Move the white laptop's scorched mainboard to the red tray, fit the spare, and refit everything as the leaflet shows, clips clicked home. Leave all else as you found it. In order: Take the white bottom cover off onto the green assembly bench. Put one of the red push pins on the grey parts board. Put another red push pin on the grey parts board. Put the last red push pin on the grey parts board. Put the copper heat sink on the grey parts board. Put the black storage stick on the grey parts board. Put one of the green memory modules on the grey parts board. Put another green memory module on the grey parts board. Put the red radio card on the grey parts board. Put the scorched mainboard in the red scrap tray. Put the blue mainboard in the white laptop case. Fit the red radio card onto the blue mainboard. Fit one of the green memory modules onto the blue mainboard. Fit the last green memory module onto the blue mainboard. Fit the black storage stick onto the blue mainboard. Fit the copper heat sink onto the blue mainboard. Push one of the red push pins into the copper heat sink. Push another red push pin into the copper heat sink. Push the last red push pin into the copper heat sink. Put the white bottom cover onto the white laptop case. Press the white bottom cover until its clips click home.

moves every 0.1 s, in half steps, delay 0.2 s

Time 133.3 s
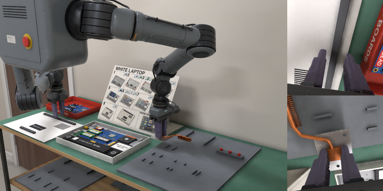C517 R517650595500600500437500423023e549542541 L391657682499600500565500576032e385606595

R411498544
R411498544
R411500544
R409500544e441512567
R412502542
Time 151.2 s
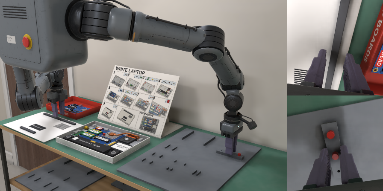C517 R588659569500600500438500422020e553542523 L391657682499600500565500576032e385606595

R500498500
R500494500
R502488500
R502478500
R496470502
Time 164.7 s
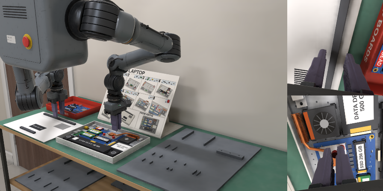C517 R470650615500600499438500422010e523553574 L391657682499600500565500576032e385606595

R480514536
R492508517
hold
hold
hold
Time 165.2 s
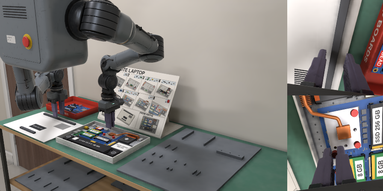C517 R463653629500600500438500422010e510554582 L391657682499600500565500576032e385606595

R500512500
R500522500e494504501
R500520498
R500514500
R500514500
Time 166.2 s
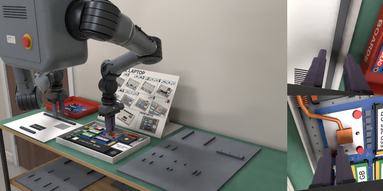C517 R463658629500600500438500421010e508556582 L391657682499600500565500576032e385606595

R502516502
hold
hold
R502508502 L498510502500498498500
R502502502502502500510 L498522502
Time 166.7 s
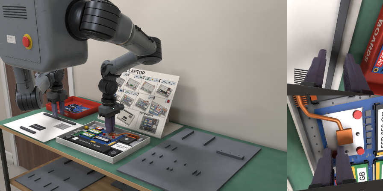C517 R463659629500600499438499421010e508556582 L391657682499600500565500576032e385606595

R502502502502502500504 L498522500
L500516502
L502510502
L502506502
L500504500
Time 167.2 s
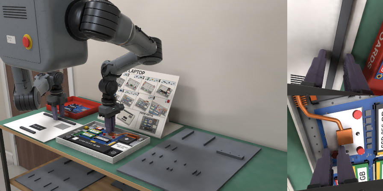C517 R463659629500600500438500422019e508557582 L391662682500600500564500577032e383606595

hold
hold
L500500500500500500468
hold
hold
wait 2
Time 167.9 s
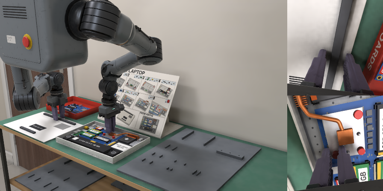C517 R463659629500600500438500422014e508557582 L391662682500600500564500577032e382606595

hold
hold
hold
R500496500
R500486500
R502476498500500500526
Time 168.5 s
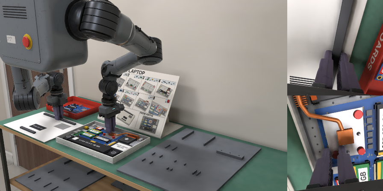C517 R463659629500600500438500422014e508557582 L391662682500600500564500577013e382606595

R513472487
R529470473
R548470456
R562472444
R571478434e578478445 L500494498
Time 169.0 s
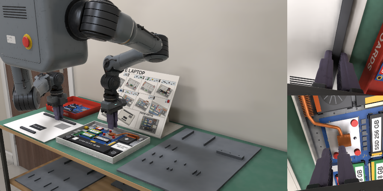C517 R467652625500600500438500422016e514554580 L391662682500600500564500577013e382606595

R573488431e574476441 L500488498
R575492429e569480434 L500478500
R575490431e565484426 L504468500
R575490431498500500500 L517462492
R575492431 L532462479
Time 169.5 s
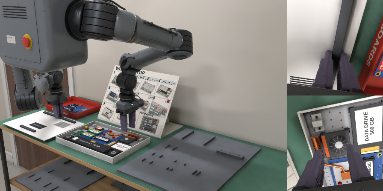C517 R487647606500600500438500422040e535548564 L391659682501600501564499577013e384606595

R573492431 L554466465
R573492431 L569470454
R571492434e536474415 L579480447
R562492442e527474424 L584494446
R544494458 L584500446498498500500
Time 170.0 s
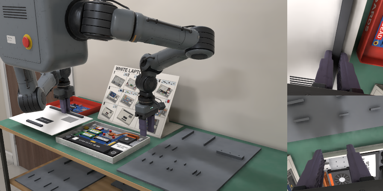C517 R507645587500600500438500422040e549543540 L404650673500600501564499577013e389605589

R529496473 L584500446
R515498487 L584498446
L585498446
L584500446
L584500446
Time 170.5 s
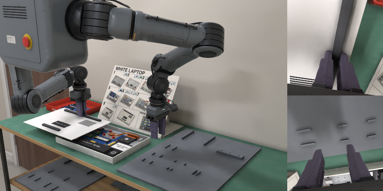C517 R516643578500600500438500422040e553539526 L428650658500600501563499578013e386605582

L584500446498500502500
R500500500 L585500448
L585500448498500500500
L583500448
L579502449
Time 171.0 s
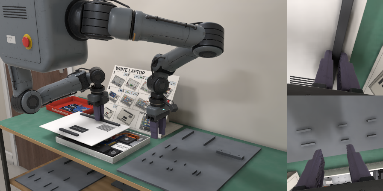C517 R516644578500600500438500422040e553539526 L451650642500600500562500578013e385605585

L573502455500500500500
L555502467
L534502479498500500500
L515502489
hold
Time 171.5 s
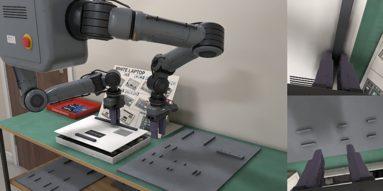C517 R516644578500600500438500422040e553539526 L469650630500600501562499578013e390605591

hold
hold
L500510500498500504500
L500520500496500504500
L500518500
L498514500
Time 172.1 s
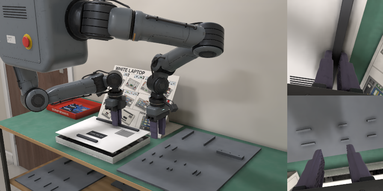C517 R516644578500600500438500422040e553539526 L470652629500600500562500578013e391605591

L498512500
L500510500
L502506500
hold
hold
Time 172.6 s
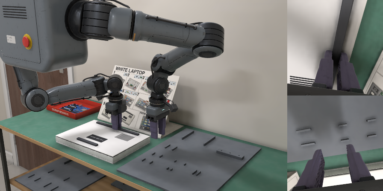C517 R516644578500600500438500422040e553539526 L470656630499600499562501578013e391605593

L500498500
hold
hold
hold
L502500500500500500510
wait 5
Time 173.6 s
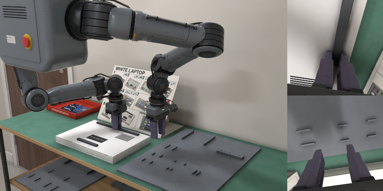C517 R516644578500600500438500422040e553539526 L470656630499600499562501578014e391605593

L498496500
L498486500
L495482493
L484486478
L470494459
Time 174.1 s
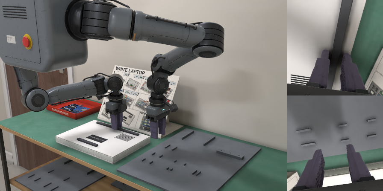C517 R516644578500600500438500422040e553539526 L470654630499600499562501578023e391605592

L453500441
L448502435
L452504439502500500500
L464508452
L479516472
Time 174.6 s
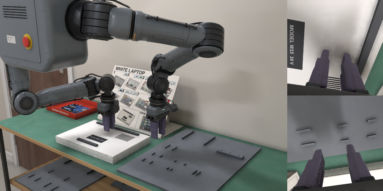C517 R516644578500600500438500422040e553539526 L461653618500600499562501578023e380606584

L491520489
L498518498
L500514500
L500512500
L500518500
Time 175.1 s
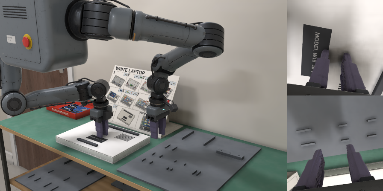C517 R516644578500600500438500422040e553539526 L455656611499600500562500578023e372606584

L500522500
L500524500
hold
hold
L502514500
L502502500
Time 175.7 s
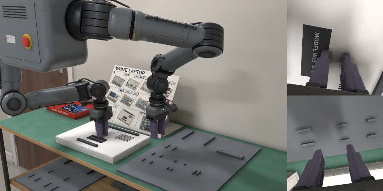C517 R516644578500600500438500422040e553539526 L455657611500600500562500578023e372605584

L502482500
L498462502500500500540
L477456508500500500540
L454462518500500500540
L433472526500500500540
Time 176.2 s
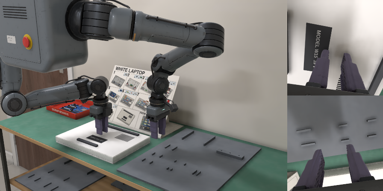C517 R516643578500600500438500422040e553539526 L455651611500600500562500578023e373605581

L419478532500500500540
L412488534500500500527
L410498534
L417502532
L427500529
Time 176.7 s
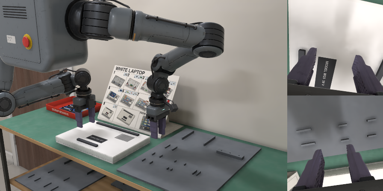C517 R516643578500600500438500422040e553539526 L434645619500600499562500578069e365601568

L446500521
L464500515
L483500508
hold
hold
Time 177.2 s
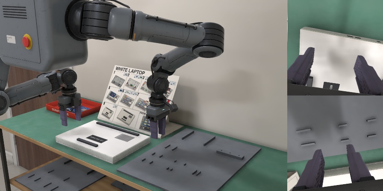C517 R516644578500600500438500422040e553539526 L419645625500600499562500578070e363597558

hold
hold
hold
hold
hold
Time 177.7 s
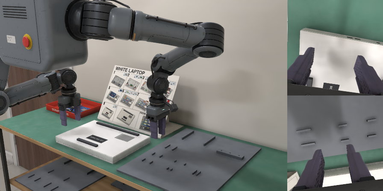C517 R516644578500600500438500422040e553539526 L419645625500600500562500578070e362597558

hold
hold
hold
hold
hold
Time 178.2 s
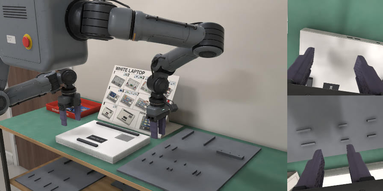C517 R516644578500600500438500422040e553539526 L419645625500600500562500578070e362597558

done
